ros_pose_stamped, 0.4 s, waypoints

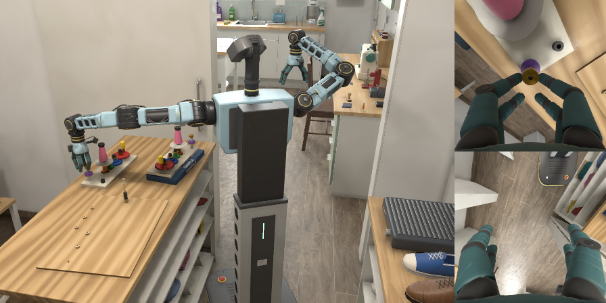R 392 -329 397, 0 0 -100, 0 100 0, 112, tips 19 -66 131, 19 66 131, -19 66 131, -19 -66 131. L 258 749 98, 0 0 -100, -89 -45 0, 21, tips 18 19 131, 19 -19 131, -19 -17 131, -19 15 131. Base. Camera -1524 480 979, 88 -21 -43, -23 -97 -1
right_pose: {position: {x: 0.3923, y: -0.3289, z: 0.3967}, orientation: {x: 0.000, y: -1.000, z: 0.001, w: 0.001}}
right_gripper: {position: 0.1117}
right_thumb: {thumb_x: 0.0186, thumb_y: -0.0659, thumb_z: 0.1311}
right_index: {index_x: 0.0186, index_y: 0.0657, index_z: 0.1312}
right_middle: {middle_x: -0.0186, middle_y: 0.0657, middle_z: 0.1312}
right_ring: {ring_x: -0.0186, ring_y: -0.0657, ring_z: 0.1312}
left_pose: {position: {x: 0.2582, y: 0.7486, z: 0.0982}, orientation: {x: -0.852, y: 0.523, z: 0.001, w: 0.001}}
left_gripper: {position: 0.0213}
left_thumb: {thumb_x: 0.0185, thumb_y: 0.0188, thumb_z: 0.1313}
left_index: {index_x: 0.0186, index_y: -0.0187, index_z: 0.1311}
left_middle: {middle_x: -0.0186, middle_y: -0.0171, middle_z: 0.1307}
left_ring: {ring_x: -0.0186, ring_y: 0.0155, ring_z: 0.1306}
base: {forward: 0.0000, left: 0.0000, turn_left: 0.000}

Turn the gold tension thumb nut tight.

right_pose: {position: {x: 0.3920, y: -0.3288, z: 0.3968}, orientation: {x: 0.000, y: -1.000, z: 0.001, w: 0.001}}
left_pose: {position: {x: 0.2701, y: 0.7499, z: 0.0985}, orientation: {x: -0.645, y: 0.764, z: 0.001, w: 0.001}}
left_gripper: {position: 0.0035}
left_thumb: {thumb_x: 0.0185, thumb_y: 0.0028, thumb_z: 0.1243}
left_index: {index_x: 0.0186, index_y: 0.0043, index_z: 0.1215}
left_middle: {middle_x: -0.0186, middle_y: 0.0023, middle_z: 0.1219}
left_ring: {ring_x: -0.0186, ring_y: -0.0040, ring_z: 0.1219}
